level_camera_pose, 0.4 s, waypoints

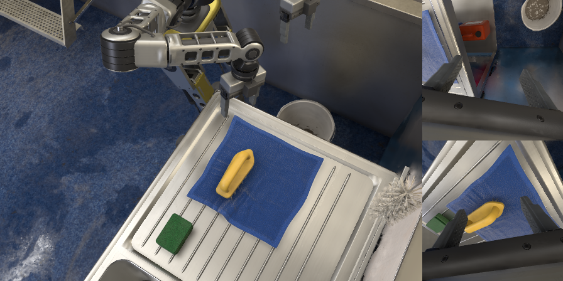R -5 962 577, -13 97 -20, 83 22 51, 83. L 168 934 801, -3 97 -24, 77 18 62, 90. Camera 2026, -8 89 44, 100 8 0
R499740394487597480583522551083 L542734450497597476577518562090

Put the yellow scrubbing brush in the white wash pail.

R502742390479592467594528517073 L541735452494592461590522538082
